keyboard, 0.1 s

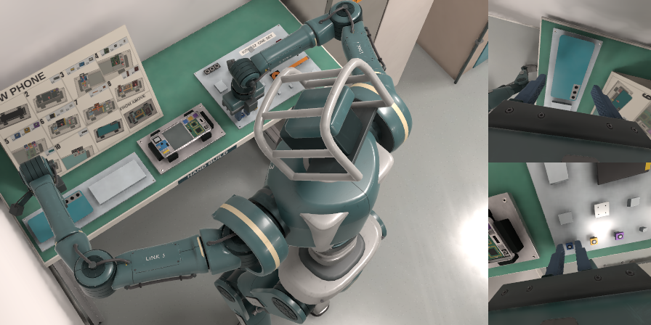R 57 1702 993, 1 100 1, 80 -1 60, 21. L -423 1648 678, 0 100 0, -59 0 80, 88. Base. Camera 1725, 3 90 44, 100 -4 0

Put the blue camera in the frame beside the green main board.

R> x11
